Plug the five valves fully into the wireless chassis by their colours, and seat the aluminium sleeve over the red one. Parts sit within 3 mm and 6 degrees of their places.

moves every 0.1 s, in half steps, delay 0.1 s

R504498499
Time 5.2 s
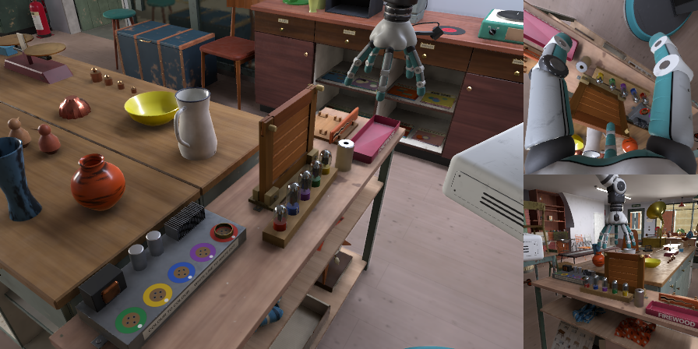C536 R571602492500600500417500444158t500410647i585472647m553573647r447573647l415472647e613478421

B499504500
B498515500
B495528500
B493539500
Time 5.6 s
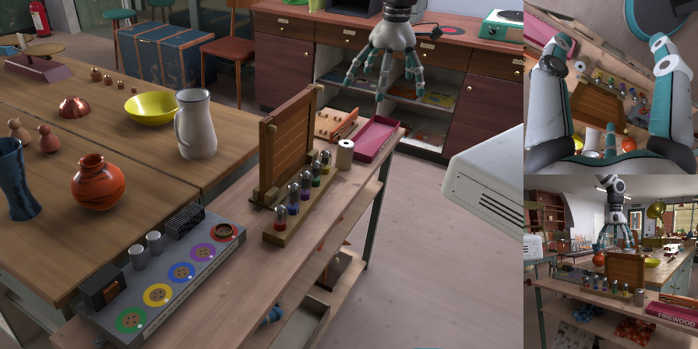C536 R568602488500600500417500444158t500410647i585472647m553573647r447573647l415472647e609478417

B492546500
R499498496 B493547499
B494542499
B495531500
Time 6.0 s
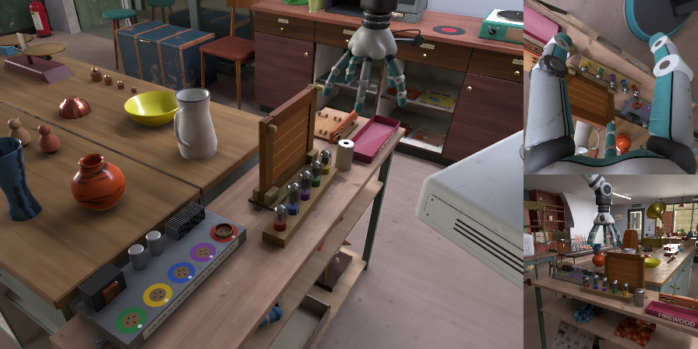C536 R553602474500600500417500444158t500410647i585472647m553573647r447573647l415472647e595478404

B497518500
hold
hold
hold
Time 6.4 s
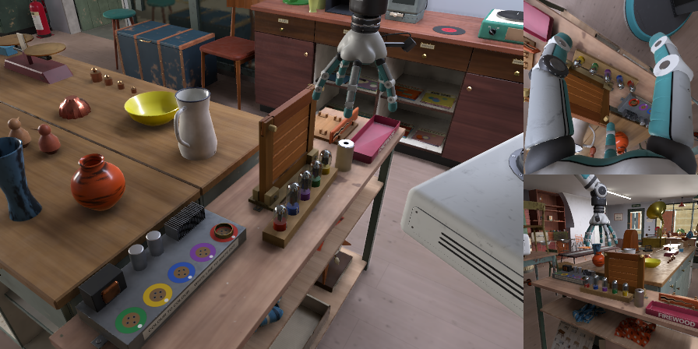C536 R550602471500600500417500444158t500410647i585472647m553573647r447573647l415472647e591478401

hold
hold
hold
hold
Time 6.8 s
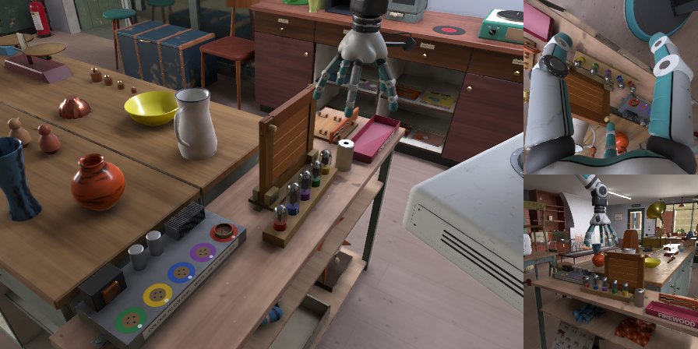C536 R550602471500600500417500444158t500410647i585472647m553573647r447573647l415472647e591478401

hold
R502498506t500501500i499500500m499499500r501499500l501500500
R500498511500498500500t500505500i495502500m497496500r503496500l505502500
R497502520500494500500t500508500i492503500m495494500r505494500l508503500
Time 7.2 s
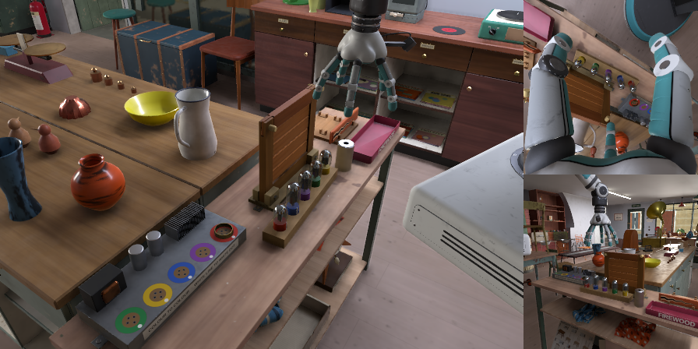C536 R550602472500600500418500443158t500412647i583473647m551571647r449571647l417473647e591478401

R496506529501494502500t500510500i491503500m495492500r505492500l509503500
R494510541501494502500t500510500i491503500m494492500r506492500l509503500
R493516548500492500500t500507500i491503500m494492500r506492500l509503500
R491524549500492500500t500506500i490503500m494492500r506492500l510503500
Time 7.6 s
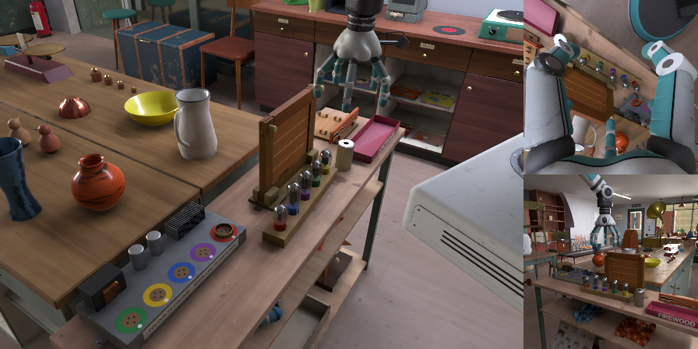C536 R548604480500600500421500439134t500425647i571477647m544561647r456561647l429477647e588482408

R490528547500492500500t500505500i490503500m494491500r506491500l510503500
R493532543500494500500t500506500i490503500m494491500r506491500l510503500
R494536541503494501500t500507500i490503500m494491500r506491500l510503500
R494538539503492501500t500508500i490503500m493491500r507491500l510503500
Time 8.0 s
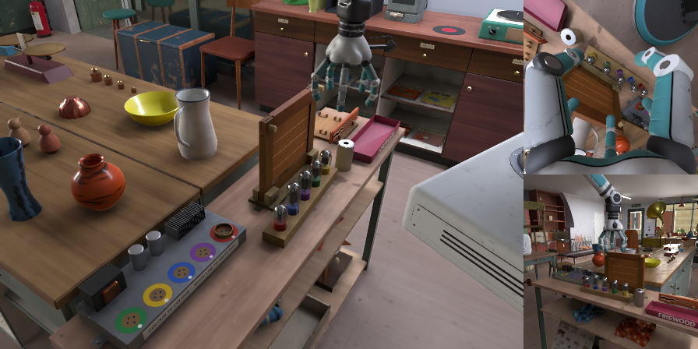C536 R546611490500600500424500435112t500432647i559481647m537550647r463550647l441481647e584488418

R494540534500492500500t500508500i489504500m493491500r507491500l511504500
R495544532500494500500t500508500i489504500m493491500r507491500l511504500
R494546530503494501500t500508500i489504500m493491500r507491500l511504500
R496546527503492501500t500508500i489503500m493491500r507491500l511503500
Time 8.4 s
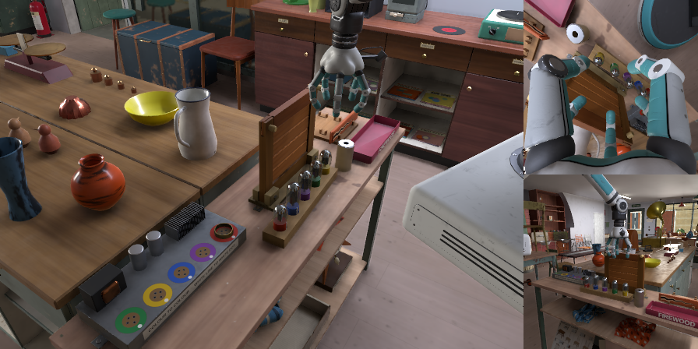C536 R544620497500600499427500432090t500441647i548485647m529541647r471541647l452485647e581493425

R497548525500492500500t500509500i489503500m493490500r507490500l511503500
R496550523500492500500t500510500i489504500m493490500r507490500l511504500
R497552520501494502500t500511500i494502500m497495500r503495500l506502500
R498552516501494502500t500511499i494502499m497495499r503495499l506502499
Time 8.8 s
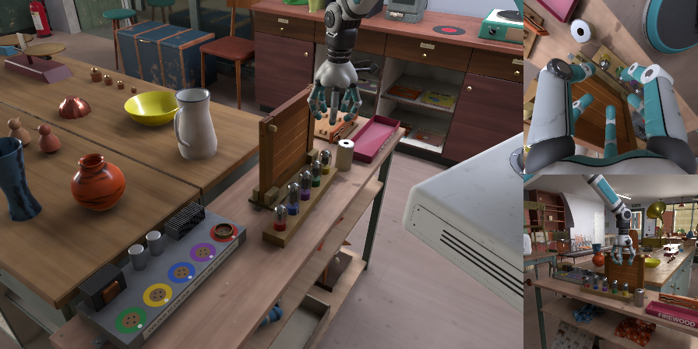C536 R543632503500600500432500427061t500455647i534489647m521529647r479529647l466489647e578503434

R499552513502492499500t500511499i496501499l504501499
R500554511502492499500t500506500m498497500r502497500
R499554509501492502500t500505500
R500546506501494502500t500502500i500500501m499500500r501500500l500500501
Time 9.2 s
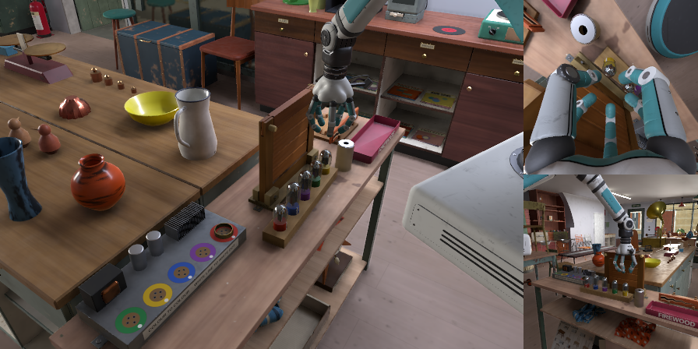C536 R542644506500600500436500423050t500465647i531490646m519526647r481526647l469490646e575511439

R501536504500494500500t500506498i491503497m494492496r506492496l509503497
R503526501t500501500i499500500m500500499r500500499l501500500
R502520499t500502500i497501499m498498499r502498499l503501499
R502508499503498501500t500500501i503499501m503504502r497504502l497499501
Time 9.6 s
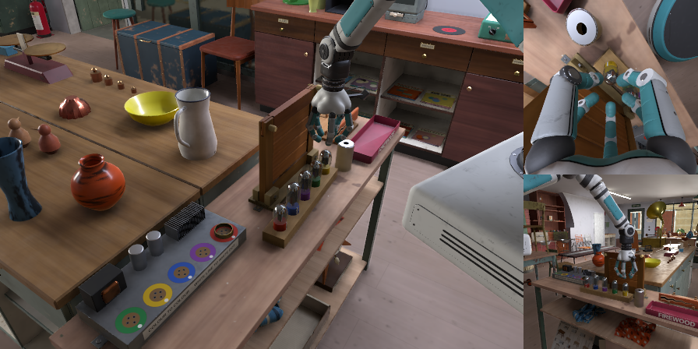C536 R542650506500600499438500421043t500468646i527491646m516523645r484523645l473491646e574515442

hold
R502498499500500500500m502502501r498502501
R502498499
hold
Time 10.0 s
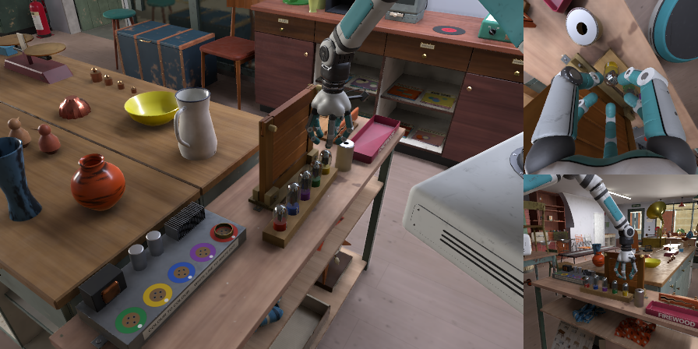C536 R542651507500600500439500421047t500469647i529490646m519525646r481525646l471490646e574516442

hold
hold
R503496497
hold
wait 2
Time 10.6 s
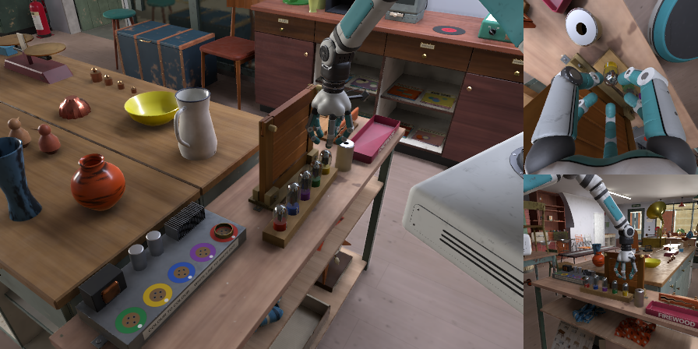C536 R542651506500600500439500421047t500469647i529490646m519525646r481525646l471490646e574515442

R502522499
R502548499
R502562499
R502558499
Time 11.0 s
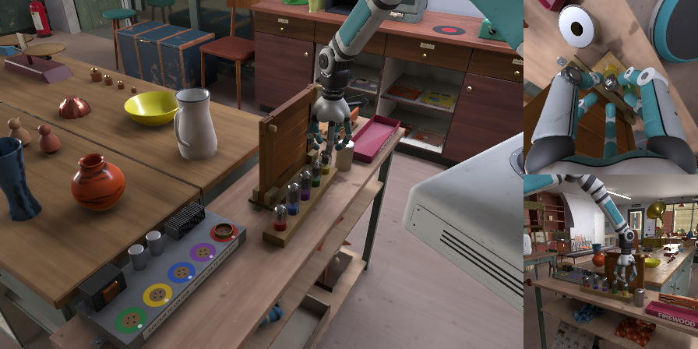C536 R542658506500600500439500421047t500469647i529490646m519525646r481525646l471490646e573519444

R503544497
R501526497
R502512499
hold
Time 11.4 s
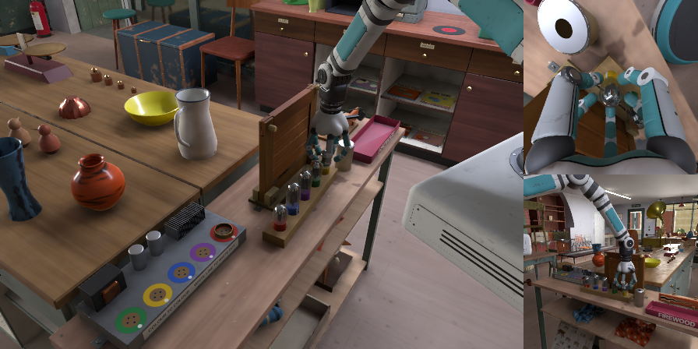C536 R542666506500600500439500421047t500469647i529490646m519525646r481525646l471490646e572526447

R502498499
hold
Rt500502500i499500500m499499500r501499500l501500500
R502500499t500505500i496501500m497496500r503496500l504501500
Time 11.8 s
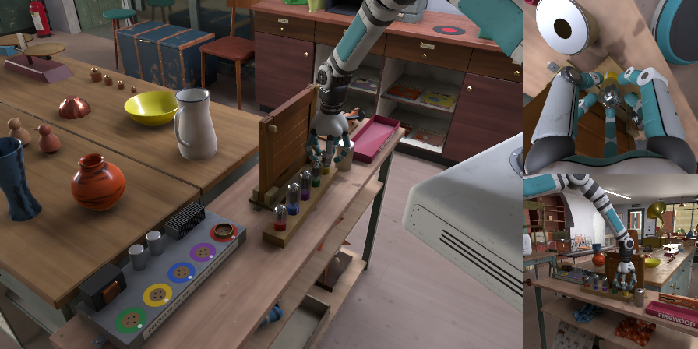C536 R542666506500600500439500421046t500469647i529490646m518525646r481525646l471490646e572526447

R502502499t500505500
Rt500505500i496502500m497496500r503496500l504502500
Rt500505500i496502500m497496500r503496500l504502500
Rt500505500i496501500m497496500r503496500l504501500
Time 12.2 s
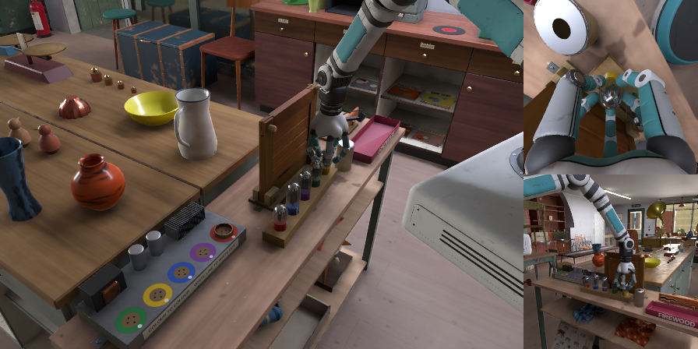C536 R542667506500600500439500421035t500475647i525492646m515521647r485521647l475492646e572526447

Rt500500499i496501500m499500500r501500500l504501500
Rt500502499i499500500m498498499r502498499l501500500
R502496499t500518491i479507488m486480487r514480487l521507488
R502484499t500531480i461513469m475466468r525465468l538512470
R502468499t500539470i453515453m471459452r530459452l546515454
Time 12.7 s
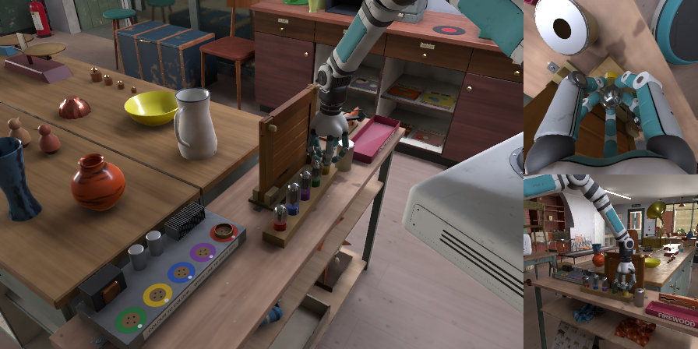C536 R542667506500600500439500421031t500477646i523493646m514519646r486519647l478493646e572526447

R501446497i454514454m471460453l545515455
R502426495i454514455r529460453l544515456
R497404482500506500500t500537471r529461454l544515457
R492394462500512500500
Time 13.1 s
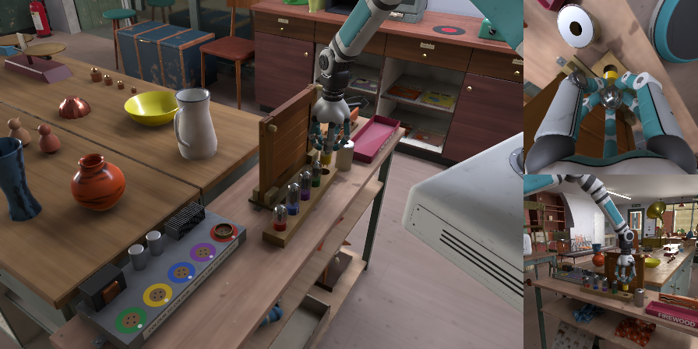C536 R542654506500600500438500421029t500478646i522494645m514519646r486518646l479493645e573519443

R485406433500518500500
R477428406498522501500
R468452390498526501500
R462468386499528498500
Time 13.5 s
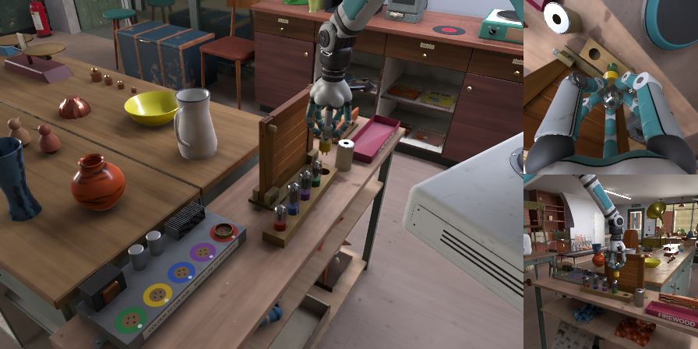C536 R537635487499600501426500433029t500478645i522494645m514519646r486519646l479493645e574498427

R457482384499530498500
R454490385498530501500
R450498386498530501500
R444502389498528501500
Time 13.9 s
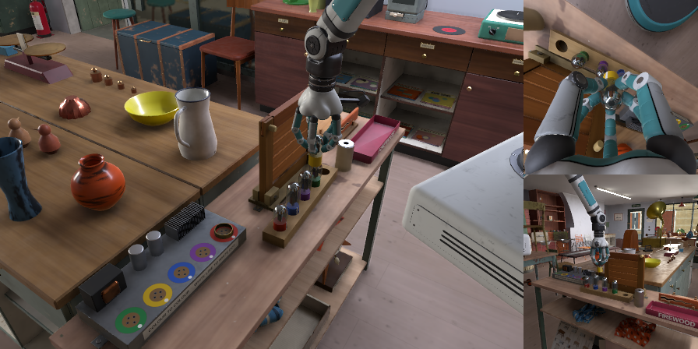C536 R528633465500600501414501449029t500478645i522494645m514519646r486519646l479493645e571492417

R439506391498528501500
R436508396498530501500
R431512400498530501500i454513455r530461454
R428516401499530503500
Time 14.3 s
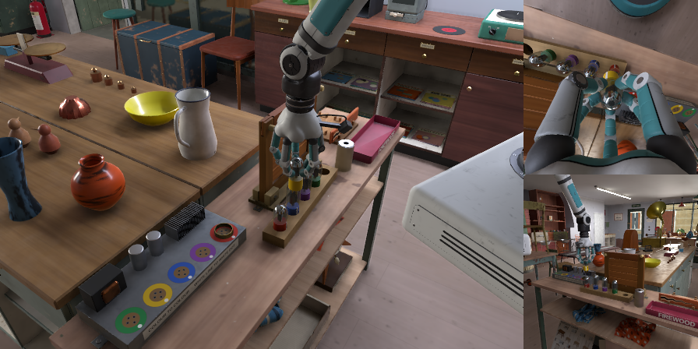C536 R512635440501600500404501471029t500479645i522494645m514519646r486519646l479494645e562491404

R423518405499530503500
R418520409498530501500
R413522413498530501500
R411524419501530502500
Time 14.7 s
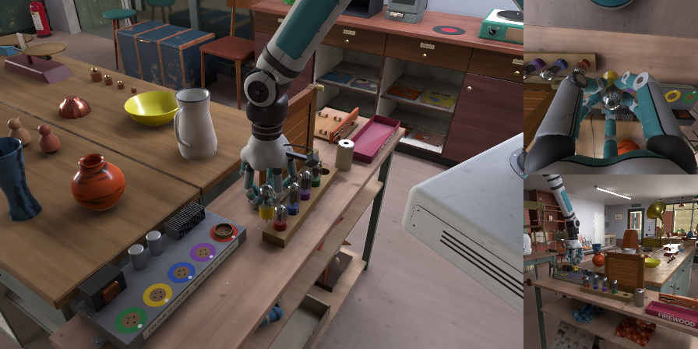C536 R496639422501600500401501490029t500478645i522494645m514519646r486519646l479494645e554494398

R410524421501528502500
R407524424499528503500
R402526430498530501500
R400528436498530501500
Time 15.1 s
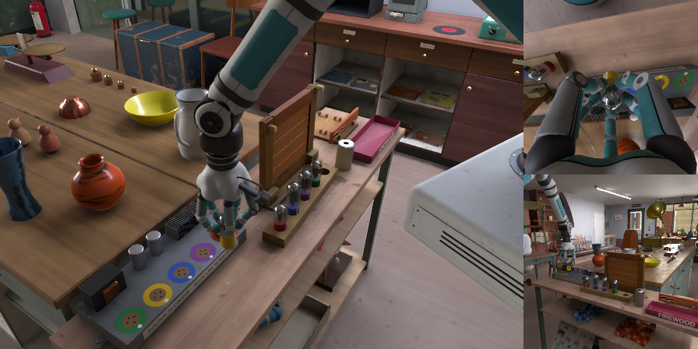C536 R476645406500600501401500512029t500478645i522494645m514519646r486519646l479494645e542503391

R397530439499530503500
R399528443499528503500
R411526453501526502500
R428522463501524502500
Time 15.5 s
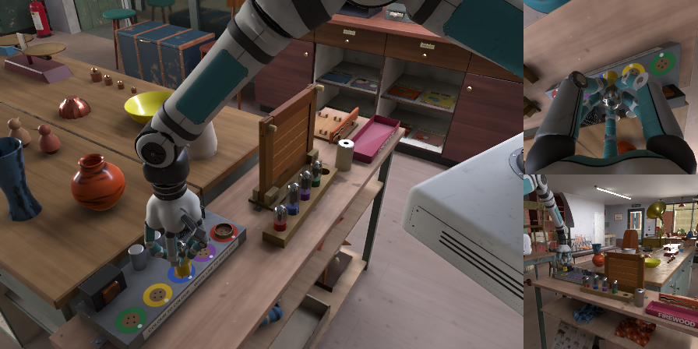C536 R451652392501600500406501535029t500479645i522494645m514519646r486519646l479494645e528522383

R448516475499518503500t500536472i454512455m470460453r531462454
R466510485499512503500
R484504493
R497500497501502502500
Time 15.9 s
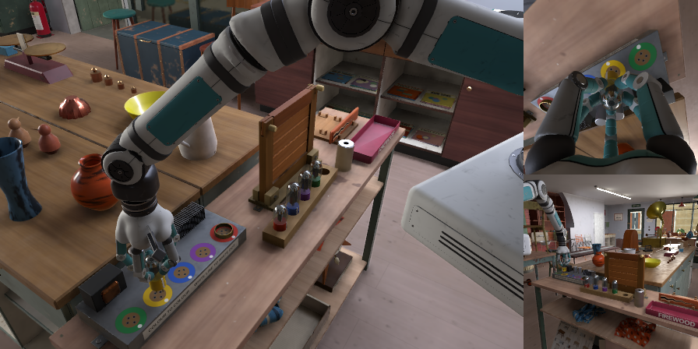C536 R443655388500600500410500544030t500478645i522493645m514519646r487519646l480494645e524531381

hold
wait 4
R503496501
hold
hold
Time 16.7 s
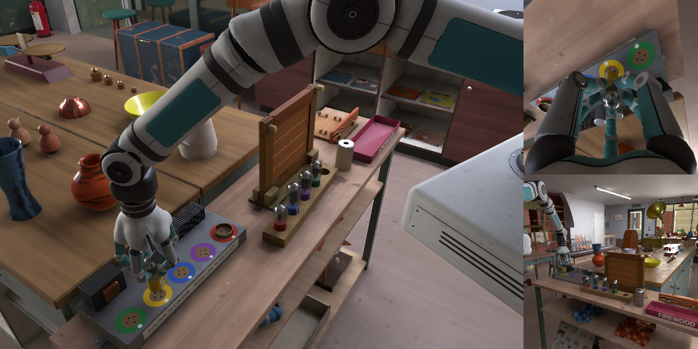C536 R443655388500600500410500544030t500478645i522493645m514519646r487519646l480494645e524531381

hold
R502506499500502500500
R502516499500504500500
R502520499500504500500
R500518500
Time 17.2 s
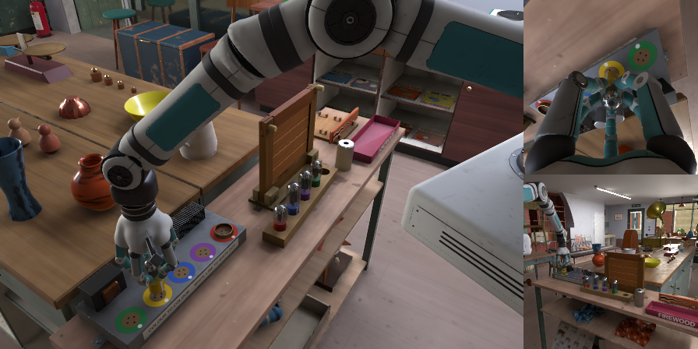C536 R442658388500600500411500546030t500478645i522493645m514519646r487519646l480494645e523533381

R502520499
R504522500
R506522500t501536472i454513454m469461452r529460453l543513458
R506524500
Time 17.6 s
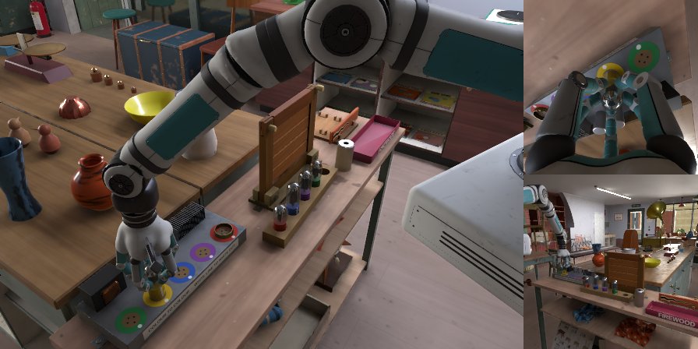C536 R442662388500600500411500546030t500479645i522493645m515519646r487519646l480494645e523536381

R508528499
R508524499t500537471i455514456m471461454r529460454l544514456
hold
hold
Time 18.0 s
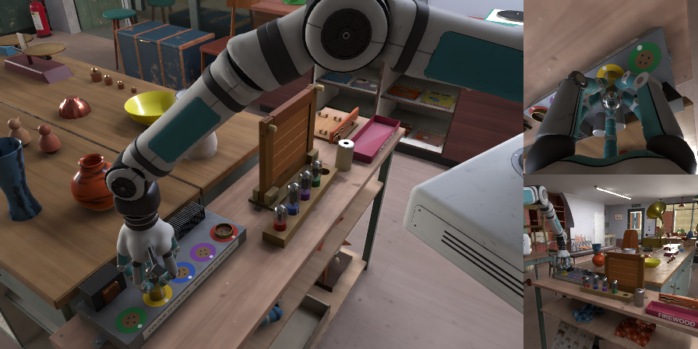C536 R442663388499600500411499546029t500479645i522494645m514519646r486519646l480494645e522537381

R506514500
R504502500
R503496501
R503494501
R504492500
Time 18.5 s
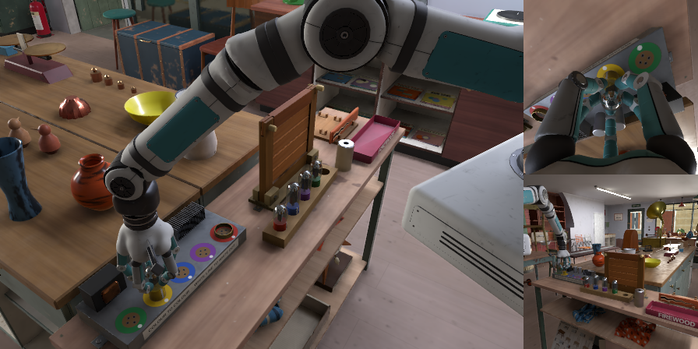C536 R442663388500600500411500546029t500479645i522494645m514519646r486519646l480494645e522536381

hold
hold
R504498499t500521488i472508482m482476481r518476481l527508482
R504502499t500501500i499500500m500499500r500499500l501500500
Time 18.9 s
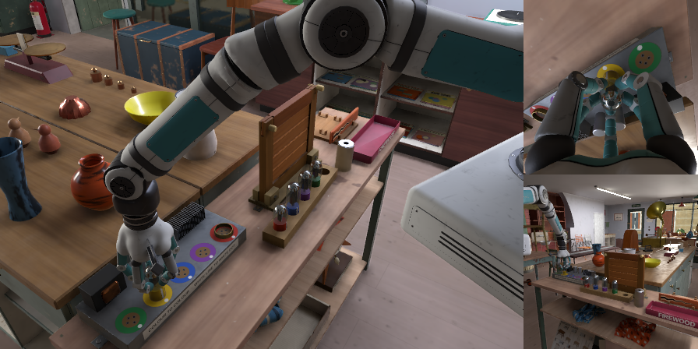C536 R442663388500600500411500546029t500479645i522494645m514519646r486519646l480494645e523536381

Rt500499500i500500501m500500501r500500501l500500501
Ri500500499m500500499r500500499l500500499
Rt500500499i499500499m500500499r500499499l500500499
Rt500500499i500500499r500500499l500500499
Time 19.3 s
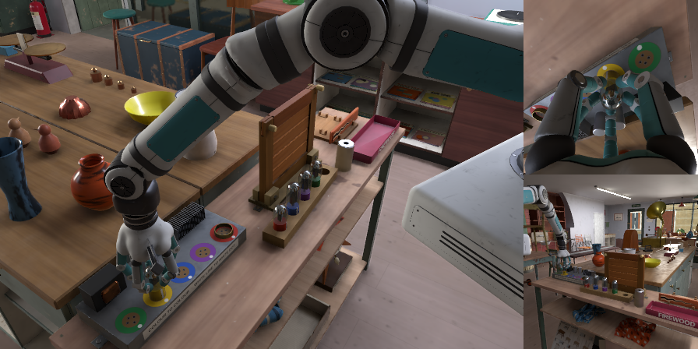C536 R442663388500600500411500546034t500476646i525493646m516521646r485521647l477493646e522536381

Rt500496500i503499500m502503500r498503500l496499500
R504498500t500493500i506498500m503505500r496505500l493498500
R503484501t500493501i506497501m503505500l493497501
R502464499t500496501i503498501m501503500l496498501
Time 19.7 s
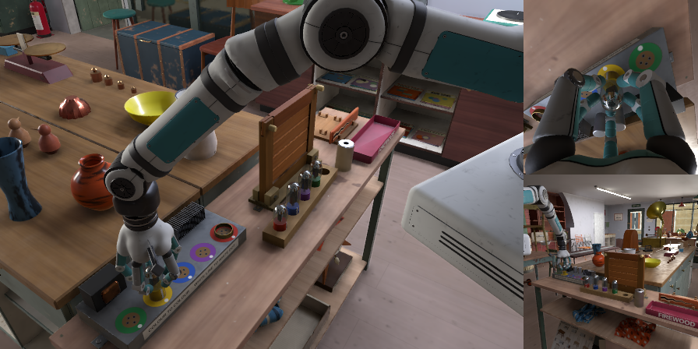C536 R443663388500600500411500546043t500471646i528492646m518524646r482524646l473492645e523536381

R504442499500494500500m500501500r500501500
R508432505500490500500
R536444533500484500500
R568464564500480500500
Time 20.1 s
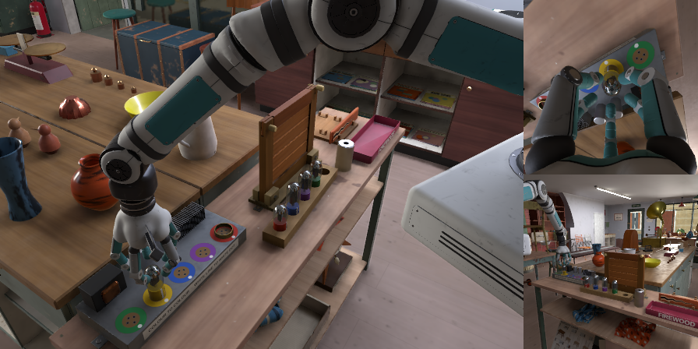C536 R444651390500600500409500542048t500468647i530490647m519526646r482526646l470490646e527525382

R585480583500476500500
R589488586500474500500
R590494583499474498500
R590496583499474498500
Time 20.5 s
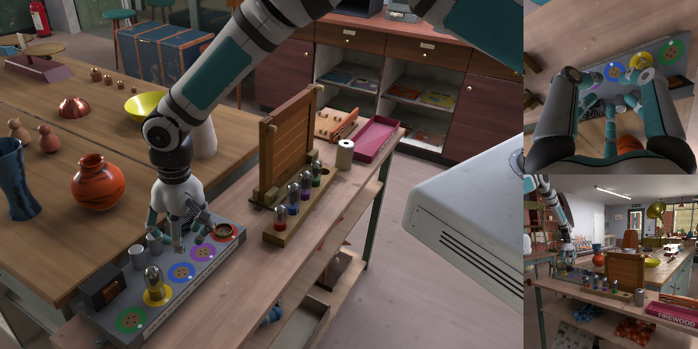C536 R461648407499600500403499524048t500468647i530490647m519526646r482526646l470490646e535513392

R588496584500474500500
R589496586502474499500
R589498586502472499500
R590500583502472499500
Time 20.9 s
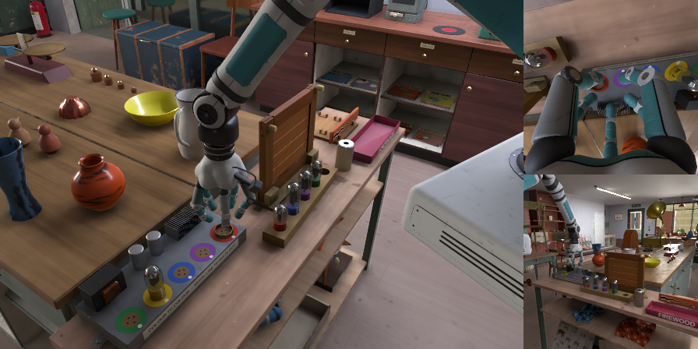C536 R480647425500600500400500505048t500468647i530490647m519526646r482526646l470490646e543506401

R588500584500474500500
R588502584500474500500
R591504585502474499500
R587506582502474499500
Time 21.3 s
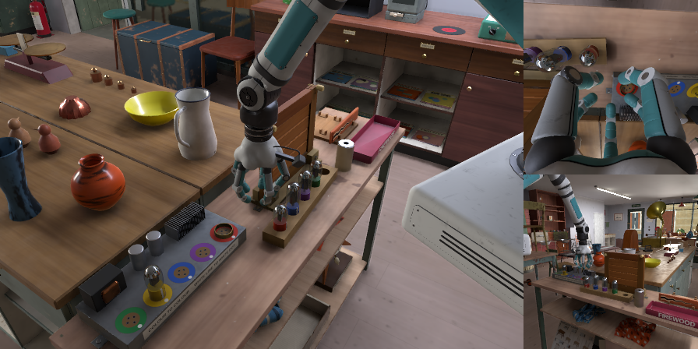C536 R499648443499600499401499485048t500468647i530490647m519526646r482526646l470490646e552503412

R575506572501476497500
R561510558501478497500
R544512541502484499500
R530512527500490500500
